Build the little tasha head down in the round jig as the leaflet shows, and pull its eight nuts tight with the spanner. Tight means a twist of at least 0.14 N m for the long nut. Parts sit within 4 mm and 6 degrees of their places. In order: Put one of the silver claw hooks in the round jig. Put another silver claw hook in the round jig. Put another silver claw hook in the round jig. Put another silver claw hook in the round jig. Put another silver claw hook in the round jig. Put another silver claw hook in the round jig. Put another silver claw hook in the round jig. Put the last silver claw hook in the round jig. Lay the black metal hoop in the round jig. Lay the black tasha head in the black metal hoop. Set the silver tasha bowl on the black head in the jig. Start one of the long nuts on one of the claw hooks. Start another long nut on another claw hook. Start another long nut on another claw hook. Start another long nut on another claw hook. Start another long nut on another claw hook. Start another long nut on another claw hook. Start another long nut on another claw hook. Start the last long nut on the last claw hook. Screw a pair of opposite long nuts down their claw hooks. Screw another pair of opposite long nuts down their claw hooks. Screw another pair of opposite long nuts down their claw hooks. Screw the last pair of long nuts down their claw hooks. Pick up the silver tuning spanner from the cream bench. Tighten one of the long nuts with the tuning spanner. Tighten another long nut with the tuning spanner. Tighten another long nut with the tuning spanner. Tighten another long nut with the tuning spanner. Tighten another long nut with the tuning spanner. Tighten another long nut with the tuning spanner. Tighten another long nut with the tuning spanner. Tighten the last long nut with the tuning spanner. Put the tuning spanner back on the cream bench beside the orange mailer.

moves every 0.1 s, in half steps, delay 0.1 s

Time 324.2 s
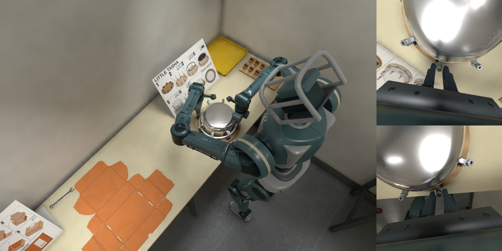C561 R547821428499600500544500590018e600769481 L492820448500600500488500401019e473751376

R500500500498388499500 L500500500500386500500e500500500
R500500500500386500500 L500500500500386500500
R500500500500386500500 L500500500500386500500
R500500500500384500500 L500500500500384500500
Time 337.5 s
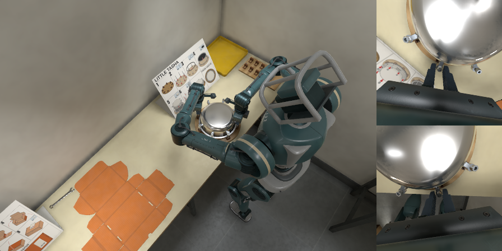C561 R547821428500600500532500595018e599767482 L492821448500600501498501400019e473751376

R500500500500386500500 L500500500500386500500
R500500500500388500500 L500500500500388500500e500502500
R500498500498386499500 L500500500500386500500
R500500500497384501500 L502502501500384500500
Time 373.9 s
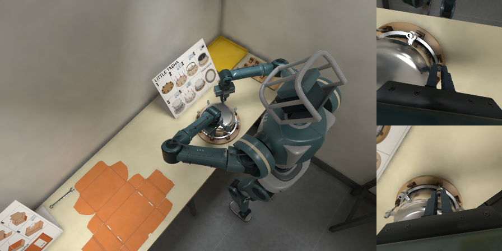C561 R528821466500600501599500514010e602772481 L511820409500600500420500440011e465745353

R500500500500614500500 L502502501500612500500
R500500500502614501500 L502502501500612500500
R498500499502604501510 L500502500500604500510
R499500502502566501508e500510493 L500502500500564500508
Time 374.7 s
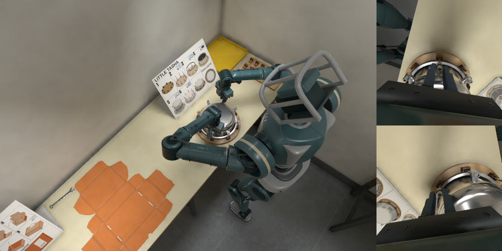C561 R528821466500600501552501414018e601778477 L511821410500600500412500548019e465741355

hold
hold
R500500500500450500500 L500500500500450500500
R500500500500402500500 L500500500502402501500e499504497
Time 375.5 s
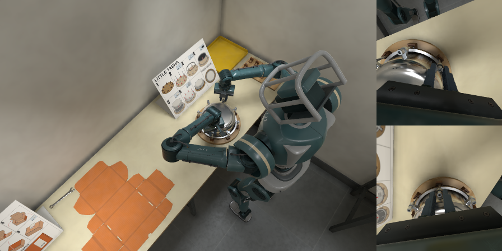C561 R528820466500600501599500489018e602774480 L511821410500600501409500460019e465743354

R500500500498386499500 L500500500500388500500
R502500501500386500500e499476512 L500500500500386500500e501510498
R500500500500386500500 L500500500500386500500
R500500500501386498500 L500500500500386500500
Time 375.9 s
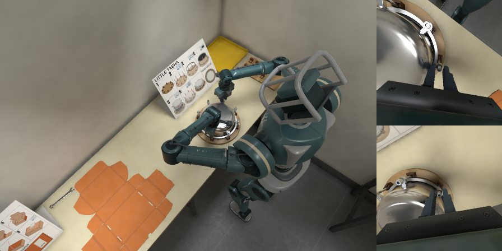C561 R528821466500600501573500569018e602769482 L511821409500600500472500404019e465746353

R500500500501386498500 L500500500500386500500
R501500498498386499500 L500502500500386500500e501510498
R500500500498388499500 L500502500500386500500
R500500500500388500500 L500500500500386500500
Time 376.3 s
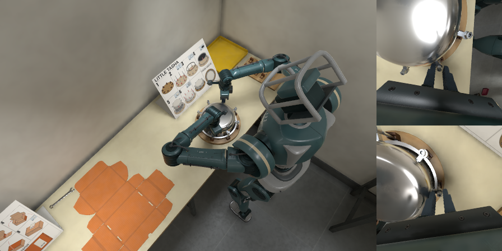C561 R528821465500600501494499600018e602765483 L511821410500600500555500417019e465749352

R498500499500386500500e498480506 L500500500500386500500
R500500500501384498500 L500500500502386501500
R502500501499386497500 L500500500502386501500e501510496
R500500500498386499500 L501500498500386500500
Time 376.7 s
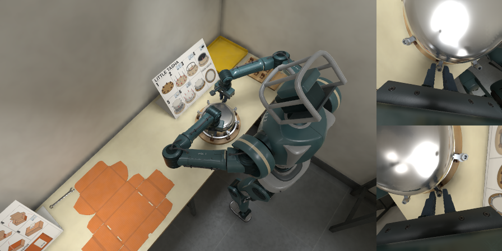C561 R528821465500600501419499559018e601762484 L511821410500600501599500489019e465753351

R500500500500386500500 L500500500500386500500
R500500500500388500500 L500500500501386498500e502514494
R500500500498388499500 L500500500503388499500
R500500500498386499500 L500500500500388500500
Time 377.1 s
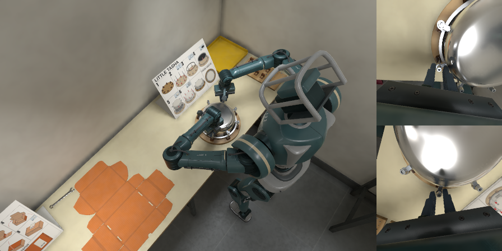C561 R528821465500600501403500477018e601759485 L511821410500600501572500569019e465756350

R500498500500384500500e496482502 L500500500500386500500e503512499
R500500500500394500500 L500500500500394500500
R500500500500436500500 L500500500500434500500
R500500500500478500500 L500502500500478500500
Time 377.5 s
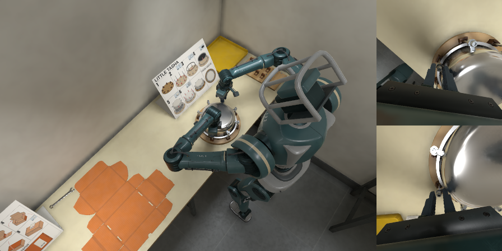C561 R528821465500600501449501414018e600756485 L511820410500600500501500600019e466759349

hold
hold
R500500500500502500482 L500500500500502500482
hold
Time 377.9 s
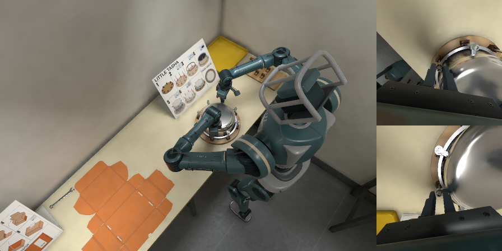C561 R528821465500600501453501412017e600756485 L511821410500600500497500600019e466759349

hold
hold
hold
hold
R500500500500548500500 L500498500500548500500
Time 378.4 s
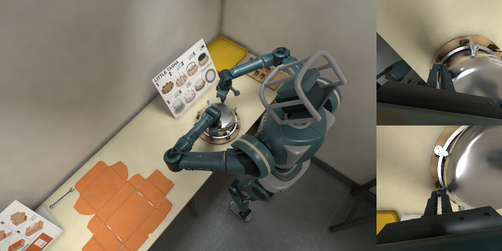C561 R528821465500600501452500412010e600756485 L511821410500600500497500600011e466759349

R500500500500596500500 L502498501500596500500e496486502
R499500502500612500500 L502498501500612500500
R499500502499616502500 L502498501500614500500e495478504
R500500500500614500500 L502498501500614500500
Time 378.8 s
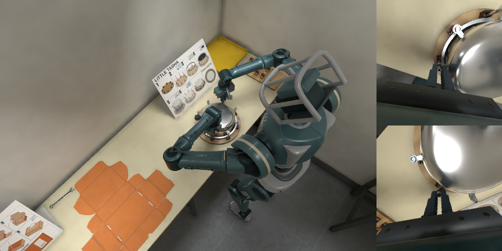C561 R528821466500600500407500463010e601758485 L511821410500600501561500579011e466757350

R500500500500614500500e503506499 L500498500500614500500
R500500500502614501500 L500498500500614500500
R500500500502614501500 L500498500500614500500
R500500500500614500500 L500498500500614500500
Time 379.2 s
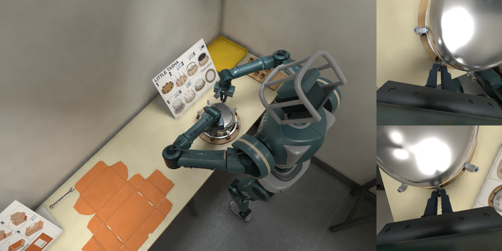C561 R528821466500600500412499548010e601760485 L511821410500600501600500504011e465754350

R500500500500614500500 L500498500500614500500e498478506
R500500500500614500500 L500498500500614500500
R500500500500612500500e504510498 L502498501501614503500
R500500500502614501500 L502498501501614503500
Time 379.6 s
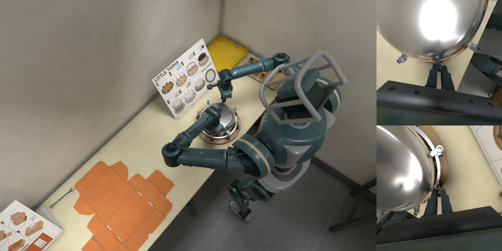C561 R528821466500600500480500598010e601764484 L511821410501600501567500426011e465750351

R500500500502614501500 L500498500500614500500
R500500500500614500500 L500498500500614500500
R499500502500614500500 L500498500500614500500e499484504
R500500500502614501500e501514496 L500498500500614500500
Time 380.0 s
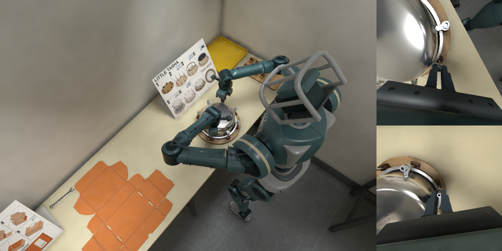C561 R528821466500600500562500579010e602768483 L511821410500600501486501401011e465748352

R500500500502616501500 L500498500502616501500
R500500500501614503500 L502498501502614501500
R500500500500614500500 L501498503500614500500
R500500500500614500500e499518490 L501498503500614500500e500482507
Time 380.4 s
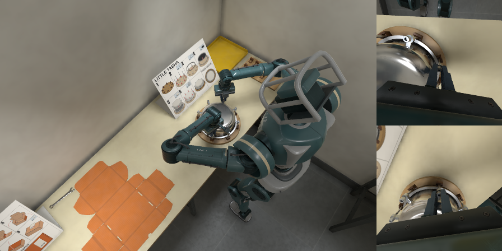C561 R528821465500600500600500503010e602772481 L511821409500600501415500447011e465745353

R499500502502614501500 L502498501502614501500
R500500500502614501500 L502498501502614501500
R500500500501606503510e499520490 L502498501500606500510
R500500500501566503508 L502498501500566500508
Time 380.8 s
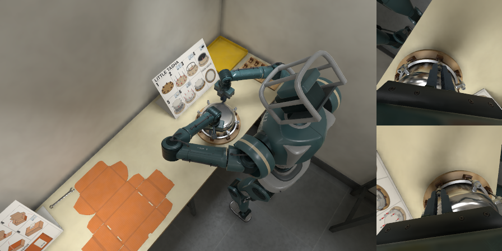C561 R528821465500600500567500425010e602777478 L511821410500600501405500530011e465742355

R500502500500522500500 L500498500500522500500
hold
R500500500
L500502500500500500500
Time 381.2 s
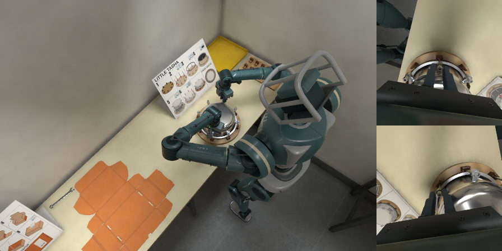C561 R528821466500600500551500414018e602778478 L511821410500600501412500548019e465741355

hold
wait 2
R500500500500452500500 L500500500500452500500
R500500500500404500500 L500500500501402498500e501506496
R500500500500386500500 L498500499501386498500
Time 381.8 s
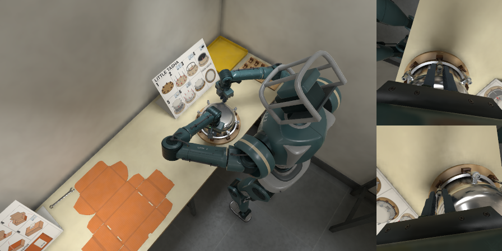C561 R528821466500600500563501423018e602777478 L511821410500600501406500535019e465742355

R500500500500386500500e499474512 L499498497500386500500
R500500500498386499500 L500500500500386500500
R500500500498386499500 L502500501500386500500
R500500500500386500500 L500500500501386498500
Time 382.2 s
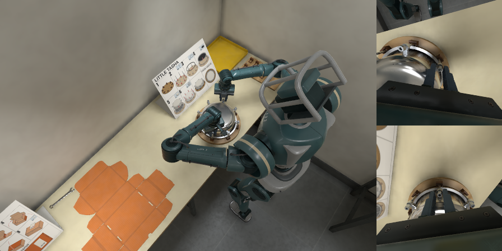C561 R528821466499600500600501498018e602772481 L511821410500600501413501451019e465744354

R500500500500386500500e499476509 L496500502501386498500e496510495
R500500500500386500500 L496502502500386500500
R500500500500386500500 L500500500500386500500
R501500498500386500500 L501500498500386500500
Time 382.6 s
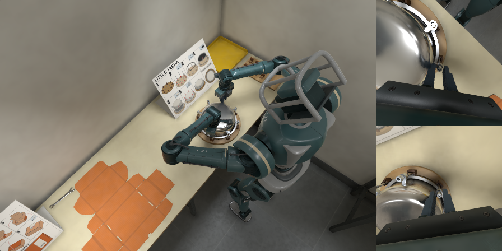C561 R528821466499600500565500576018e602768483 L511821410500600501482501402019e465747352

R500500500498386499500 L499500502500386500500e499510497
R499500502501388498500 L499500502501386498500
R500500500500388500500e497480505 L500500500501386498500
R498498499500384500500 L499500497500386500500
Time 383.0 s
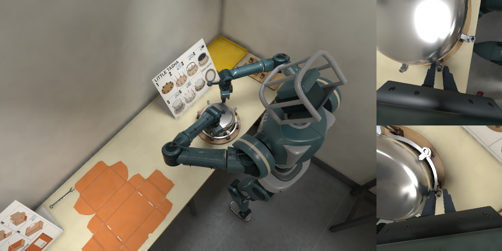C561 R528821466500600500485500599018e602765484 L511821410500600501563501422019e465750351

R500498500500386500500 L500500500500386500500
R500500500500386500500 L500502500501384498500e502514497
R499500502500386500500 L500500500501386498500
R500500500500386500500 L500498500501388498500
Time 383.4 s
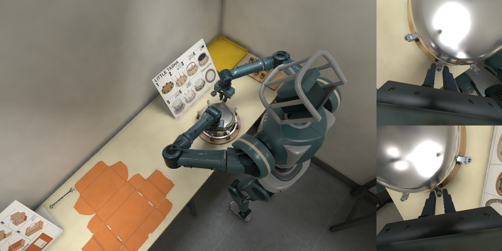C561 R528821466499600500414499551018e601761485 L511821410500600501600500500019e465753350

R500500500500388500500e498482503 L500500500500388500500e501512498
R500500500500386500500 L500502500500386500500
R500500500500386500500 L500500500501386498500
R500500500500386500500 L496500502501386498500e502512494
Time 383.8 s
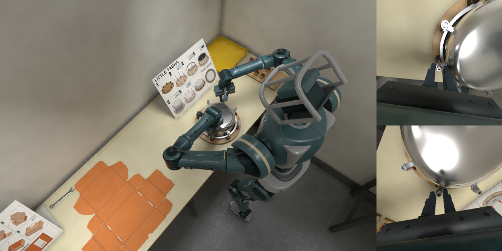C561 R528821466499600500405500467018e601758485 L511821409500600501565499576019e466757350

R500500500500394500500 L500502500501392498500
R501500498500434500500 L502500501500434500500
L501500498500478500500
hold
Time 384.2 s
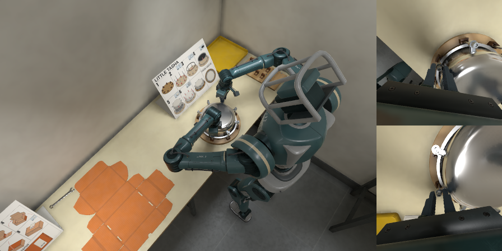C561 R528821465499600500450500413018e601757485 L511821410500600501499499600018e466759349

hold
R501500503500500500482 L500500500500500500482
hold
R500500500
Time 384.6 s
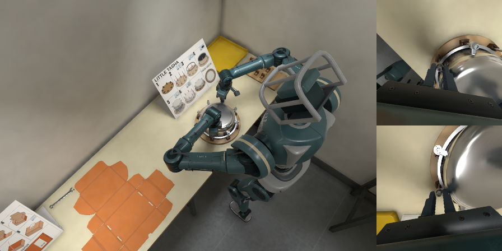C561 R528821466499600500451500413017e601757485 L511821410500600501498499600016e466759348

hold
hold
hold
R500500500500548500500e500498500 L499500502500550500500
R500500500500596500500 L499500502497598501500
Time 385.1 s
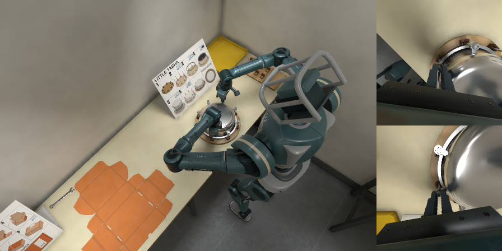C561 R528821466499600500451500413010e601757485 L511821410500600501498499600011e466759348

R500500500500612500500 L499500502499612502500
R500500500500614500500 L499500502500612500500e497482505
R499500502500614500500 L499500502500612500500
R499500502500614500500e501508498 L499500502500614500500
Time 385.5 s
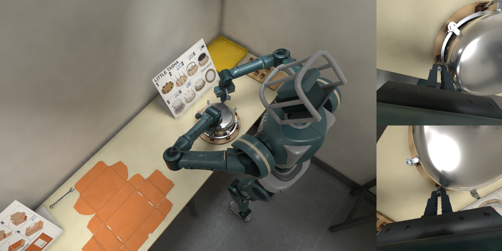C561 R528821466499600500404500473010e601759485 L511821410500600500570499572011e465756350

R500500500500614500500 L499500502500616500500
R500502500500614500500 L499500502500616500500
R499500502500616500500 L501500503500614500500e497482505
R499500502500616500500 L501500503500614500500
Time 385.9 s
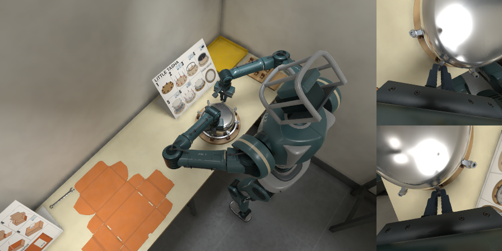C561 R528821466500600500418500557010e601761484 L511821410501600500600499492011e465753350

R499500502502614501500 L502500501502614501500
R500500500502614501500e499510497 L502500501502614501500
R500500500502614501500 L501500503500614500500
R499502502500614500500 L501500503500614500500e498480506
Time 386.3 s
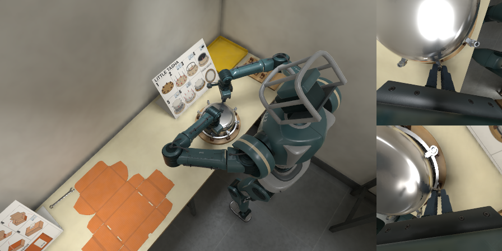C561 R528821466500600500491500600010e601764484 L511821410500600500558500419011e465750352

R499500502500614500500 L502500501500614500500
R501500503502614501500 L502500501500614500500
R501500503502612501500 L502500501500612500500
R499500502502612501500e501514496 L502500501500612500500
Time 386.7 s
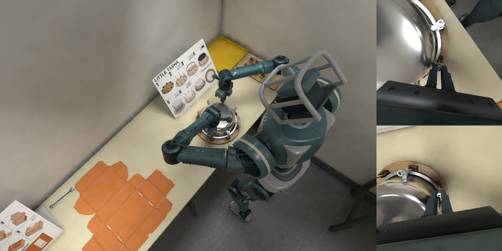C561 R528821466500600500571500570010e602768482 L511821410500600500475500403011e465747353

R499500502502614501500 L500500500500614500500e499482504
R501500503502614501500 L500500500501614498500
R501500503502614501500 L500500500500614500500
R501500503502614501500 L500500500500614500500
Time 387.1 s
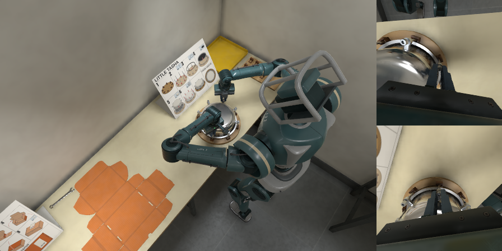C561 R528821466500600500600500492010e602772481 L511821410500600500410500456011e465744354

R499500502500614500500 L500500500500614500500
R499500502500606500510e498516492 L499500502500606500510e501484506
R501500503502566501508 L500500500500564500508
L500500500500522500500
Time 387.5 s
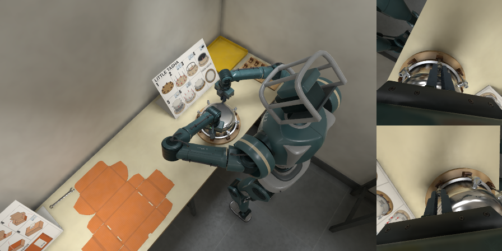C561 R528821466500600499559499420011e602777478 L511821410500600500408500539012e465742355

R501502498 L500500500
R499502497
hold
hold
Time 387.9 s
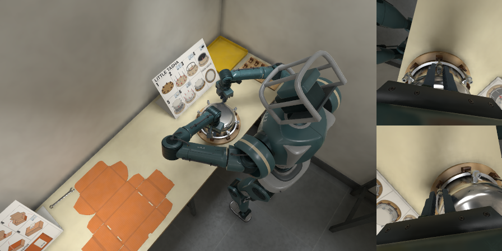C561 R528821466500600500551500414018e602777478 L511821410500600500412500548019e465741355

hold
R500500500500452500500 L500500500500452500500
R500500500500404500500 L500500500500402500500
R500498500500388500500 L500500500500386500500
R500498500498386499500 L500502500500386500500e497508493
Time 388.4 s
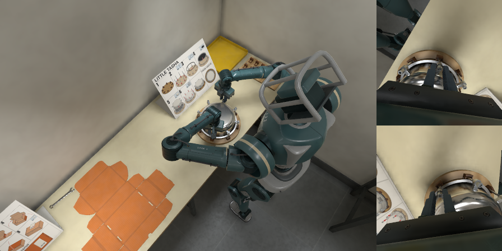C561 R528821466500600500578501438018e602776479 L511821410500600500401500514019e465743355

R500500500499386497500e499474512 L500500500502386501500
R500500500500386500500 L500500500500386500500
R500500500500386500500 L499500502500386500500
R500502500498386499500 L495500504502386501500
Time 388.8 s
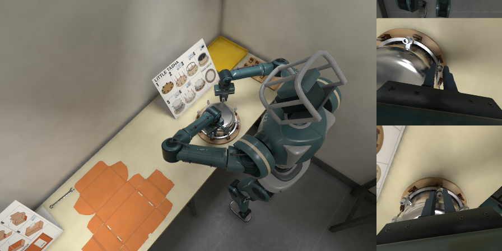C561 R528821466500600500598500520018e602771481 L511821409501600500426500433019e465745354

R499502502498384499500e499478509 L494502506502384501500
R499500502500388500500 L499502502500386500500
R501498498500386500500 L497500501499384502500e499508497
R500500500498386499500 L496500502500386500500
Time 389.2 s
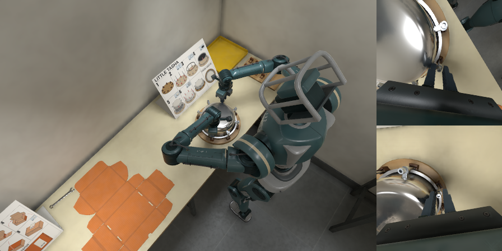C561 R528821466500600500548500588018e602767483 L511821409501600500503500400017e465749352

R499502502498386499500 L498502503502386501500
R500500500500386500500 L500502500500386500500
R501498498500386500500e498482506 L500500500500386500500e502510497
R500500500500386500500 L500500500500386500500
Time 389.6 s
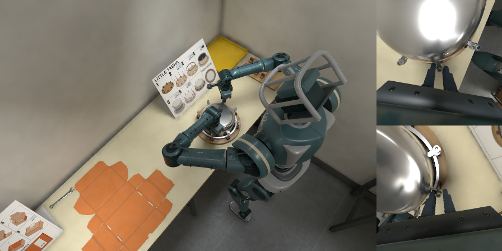C561 R528821466500600500463500593018e601764484 L511821410500600500579500438019e465752351

R499500502500388500500 L500500500500386500500
R500500500498386499500 L500500500500384500500
R500500500498386499500e498484503 L500500500500388500500e501510498
R500500500500386500500 L500500500500386500500
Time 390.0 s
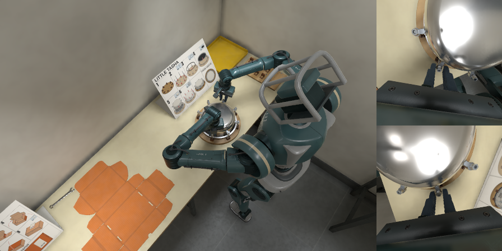C561 R528821466500600500405500532018e601761485 L511821410500600501598500521019e465755350

R500500500500386500500 L500500500500386500500
R500500500500386500500 L496500502502386501500
R499500502500386500500 L495500504502384501500e502510497
R499500502498394499500 L500502500500394500500
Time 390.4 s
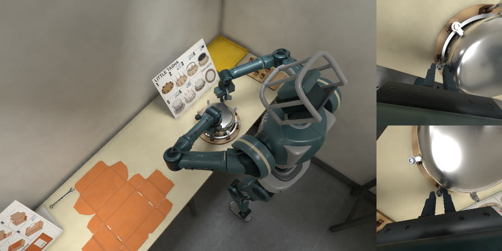C561 R528821466500600501415500447018e601758485 L511821410500600500547500588019e466758349

R500500500498434499500 L500500500500434500500
R501500498500478500500 L499500502
L499500502500496500500
hold
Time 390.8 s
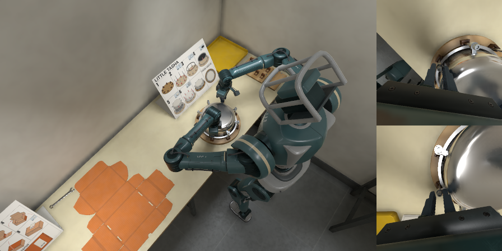C561 R528821466500600500451500413018e600757485 L511821410500600500497500600018e466759349

hold
R500500500500500500482 L499500502500502500482
hold
hold
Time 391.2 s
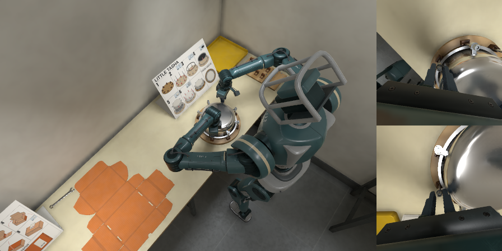C561 R528821466500600500451501413013e600757485 L511821410500600500497500600017e466759349

hold
hold
hold
R499500502498546503500e502498501 L502502501501546498500
R497500501497592505500 L503502499505592496500
